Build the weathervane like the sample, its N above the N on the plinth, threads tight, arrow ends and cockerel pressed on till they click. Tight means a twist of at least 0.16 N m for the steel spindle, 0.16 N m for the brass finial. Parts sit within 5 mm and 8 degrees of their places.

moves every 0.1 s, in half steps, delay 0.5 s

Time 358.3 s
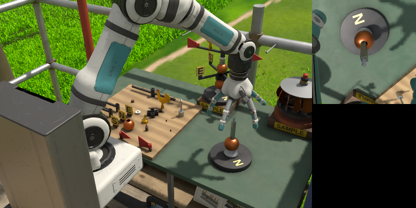C533 R561671497500600500439500579154t500416647i613463629m550570647r450569647l387463629e483556454

R453452540502568500500t500506500m494491500r507490500
R454466542502570500500t500507500m494491500r507490500
R452476545502570502500t500507500m494491500r507491500
R450484545502572502500t500507500m493491500r507491500
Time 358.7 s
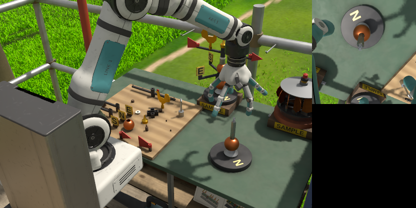C533 R558659500501600500453500588133t500426647i613463629m544561647r457560646l387463629e478553453

R448490547502572500500t500508500m493491500r507491500
R447496548502572500500t500508500m493491500r507490500
R445502550502570500500t500508500m493491500r507490500
R443508552504570501500t500509500m493490500r507490500
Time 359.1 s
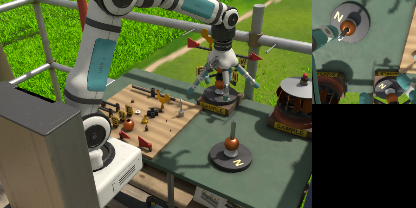C533 R547649511502600501509499600107t500434647i613463629m536549647r466547647l387463629e469549452

R440512555504572501500t500510500m493490500r504495500
R436518558504572499500t500511500m497495500r503496500
R431524563504570499500t500511500m497496500r502497500
R430532566504566501500t500511500
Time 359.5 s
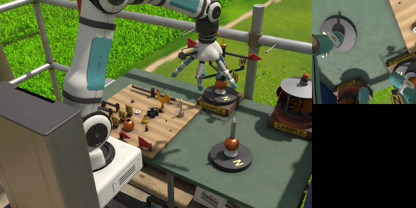C533 R536648522503600500559498581082t500444647i613463629m528538647r474536647l387463629e465549454

R430538566504560501500t500506500
R430544566504548501500t500502499m499498499r501499500
R431548563504536501500t500502500m500500499
R435554560502524500500t500502500
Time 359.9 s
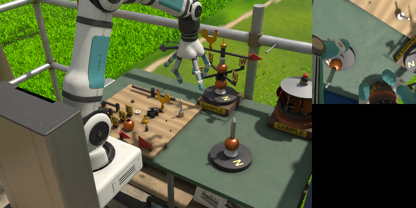C533 R522652535504600501592496539062t500457647i613463629m522530647r478530647l387463629e462549458

R438560558502512500500m500501500
R442568555502504502500
R445574550
R450580545
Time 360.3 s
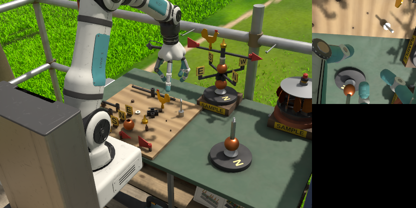C533 R508660548504600501600496506055t500463647i613463629m520528647r479528647l387463629e461551464

R457584539
R466584532
R476582521
R484572511
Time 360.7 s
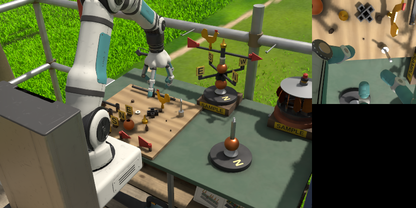C533 R494674561504600501600496497054t500465647i613463629m520528646r480528647l387463629e461557476

R491560504
R496542501
R500528498
R502516498
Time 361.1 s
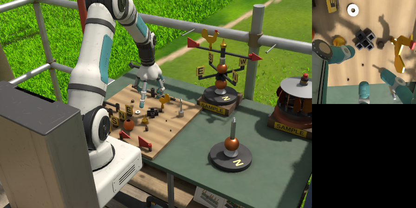C533 R485693570504600501600496497054t500465647i613463629m520528646r480528647l387463629e460565489

hold
hold
hold
hold
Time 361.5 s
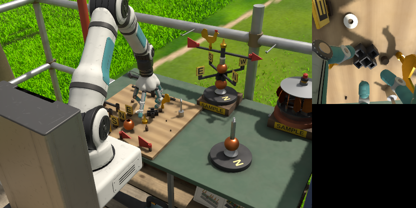C533 R484706571504600502600496498054t500465647i613463629m520528646r480528647l387463629e461573497

hold
R501498496
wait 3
R502512498
R502524498
R502534498
R502534498
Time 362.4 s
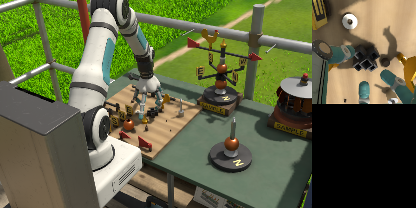C533 R484706571504600502600496498054t500465647i613463629m520528646r480528647l387463629e461573497

R502528498
R502518498
hold
hold
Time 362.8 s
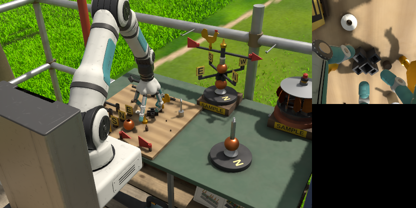C533 R484710571504600502600496498054t500465647i613463629m520528646r480528647l387463629e462575498

hold
R500500498t500504500m499498500r502497500
Rt500507500m496495500r504494500
Rt500505500m495492500r503496500
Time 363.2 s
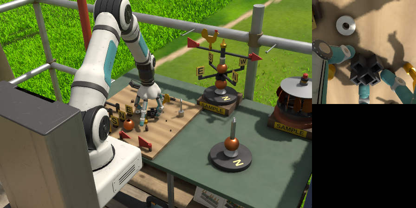C533 R484716571504600502600496498054t500465647i613463629m520528646r480528647l387463629e462578501

Rt500505500m498496500r503496500
Rt500505500m497496500r503496500
Rt500503499i499500501m499499499r501498499
Rt500507496i496501504m496495497r504494497l502501502
Rt500511494i494502505m494492496r506492495l506502505
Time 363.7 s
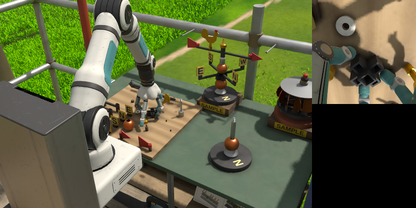C533 R484716571504600502600496498045t500470647i613463629m518526646r482525647l387463629e463579501

Ri494502505r506491496l507502506
Ri494502505l506502505
Rt500509496i494502505r505492496l506502505
Ri494502505m496494497l506502505
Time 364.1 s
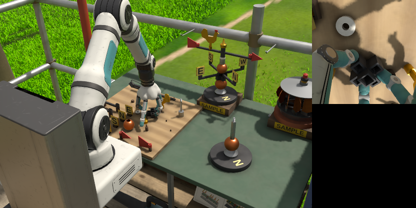C533 R484716571504600502600496498038t500474647i613463629m516522646r484522647l387463629e463579501

Ri494502504l506502504
R501488496i494502504l505502503
R501474496
R500458498i495502503l505502503
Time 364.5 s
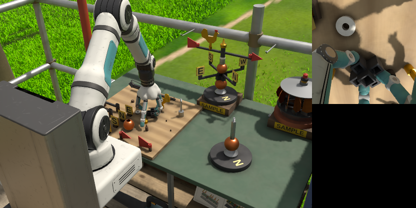C533 R484716571504600502600496498035t500475646i606465635m515520646r485521646l394465635e463579501

R500446498l506502503
R508440490t500511495i497501502m495493496r506491495l506502503
R522442477500498500500t500513494i497501501m494492495r507490494l504501502
R540442457500494500500t500514493m493491495r507489494l504501502
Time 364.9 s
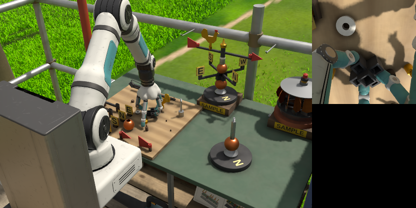C533 R484715571504600502600496498035t500475646i599468640m515520646r485521646l401468640e462578501

R559440439500492500500
R571440426500492500500i497501501
R576444421498492500500
R578446421498492500500
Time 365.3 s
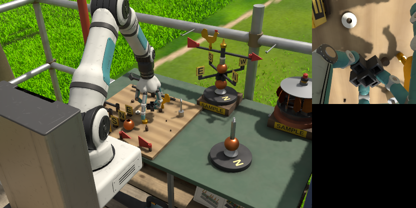C533 R486703570504600502600496498035t500475646i594469643m515520645r485521646l407470643e462570494

R578448421500492498500
R577452419500490498500
R579454418498490500500
R581456418498490500500
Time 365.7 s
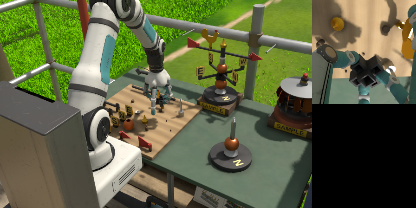C533 R497692559504600503600496503034t500475646i591470644m514520645r485521646l410471645e465563484

R581458416500490498500
R581460416500490498500
R581462416498492500500
R583464418500492500500
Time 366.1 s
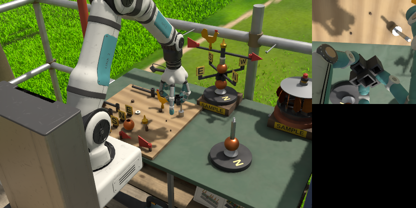C533 R516680540504600503599496511034t500475646i589471645m514520645r485521646l411471645e468555468

R583470416500490498500
R577474419500490498500
R569482427498492500500
R557494441498494498500
